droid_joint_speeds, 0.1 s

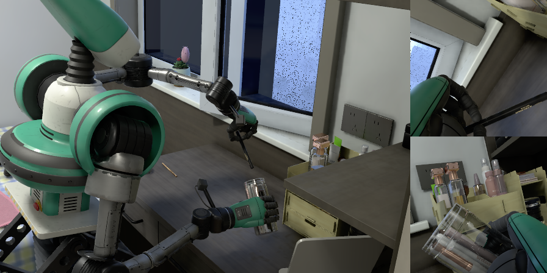R joints -15 12 -12 118 101 26 -45, 501 -187 94, 86 32 -39, 49 -71 51, 28, tips 16 20 123, 21 68 124, 5 59 124, -12 64 121, -27 77 108. L joints 100 14 -90 95 48 -96 64, 539 -16 226, 9 35 -93, -99 14 -4, 0, tips 18 -35 106, 19 -54 108, 7 -45 63, -10 -43 56, -22 -41 51. Torso joints 230. Base. Camera -364 -1079 781, 55 75 -37, 82 -58 3

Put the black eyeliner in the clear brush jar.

[0.00, -0.01, -0.01, -0.08, -0.12, -0.01, 0.13, 0.87, 0.000, 0.000, 0.000, 0.000, 0.000, 0.000, 0.000, 0.000, 0.000, 0.000, 0.000, 0.000, 0.000, 0.000, 0.000, 0.14, -0.76, 0.01, -0.47, 0.11, -0.35, -0.23, 1.00, -0.007, 0.026, 0.014, 0.000, -0.028, 0.012, 0.000, 0.000, 0.000, 0.000, 0.000, 0.000, 0.000, 0.000, 0.000, 0.020, 0.000, 0.000, 0.00]
